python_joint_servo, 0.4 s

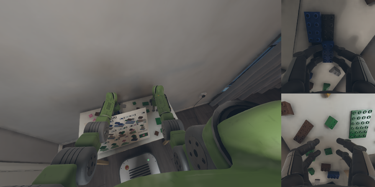R joints 10 -4 45 44 148 102 -32, 503 -275 69, 0 0 -100, -98 19 0, 44, tips 18 -30 146, 18 30 147, -18 30 146, -18 -30 147. L joints -15 32 6 35 154 86 10, 572 67 29, 1 0 -100, 94 35 1, 25, tips 19 19 146, 18 -21 145, -18 -21 146, -18 20 146. Torso joints 829. Base. Camera 106 -22 907, 57 -17 -81, -29 -96 0
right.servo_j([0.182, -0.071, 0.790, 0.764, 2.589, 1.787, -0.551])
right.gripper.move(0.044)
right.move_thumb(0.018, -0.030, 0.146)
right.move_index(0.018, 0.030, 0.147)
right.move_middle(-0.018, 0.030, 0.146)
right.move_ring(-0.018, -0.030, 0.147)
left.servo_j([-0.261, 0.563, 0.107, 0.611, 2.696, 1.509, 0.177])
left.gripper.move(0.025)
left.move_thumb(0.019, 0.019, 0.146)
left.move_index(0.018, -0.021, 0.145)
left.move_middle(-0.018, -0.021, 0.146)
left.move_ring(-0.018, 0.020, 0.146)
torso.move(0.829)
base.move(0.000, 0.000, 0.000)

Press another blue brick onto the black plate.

right.servo_j([0.183, -0.073, 0.791, 0.765, 2.589, 1.787, -0.552])
left.servo_j([-0.262, 0.561, 0.101, 0.609, 2.700, 1.499, 0.180])
left.gripper.move(0.009)
left.move_thumb(0.018, -0.010, 0.131)
left.move_index(0.018, 0.020, 0.123)
left.move_middle(-0.018, 0.021, 0.122)
left.move_ring(-0.018, -0.020, 0.123)
